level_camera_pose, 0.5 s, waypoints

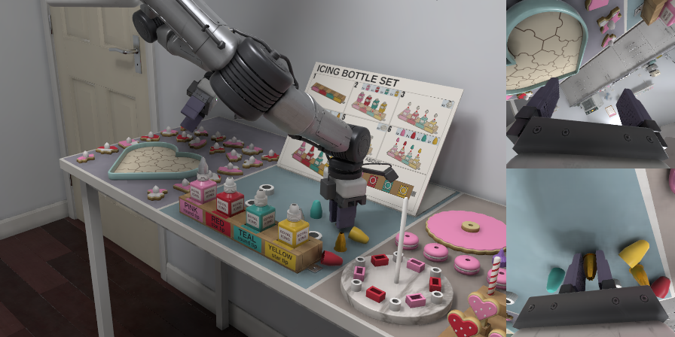R 190 547 1060, 0 100 0, 34 0 -94, 20. L -164 430 1389, -53 64 -56, 14 -59 -80, 94. Base. Camera 570, 0 38 93, 100 0 0
R548637515500600500534500406020 L459608597447564444514441420094 B500500500

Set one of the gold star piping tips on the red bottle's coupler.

R530608518500600500534500406016
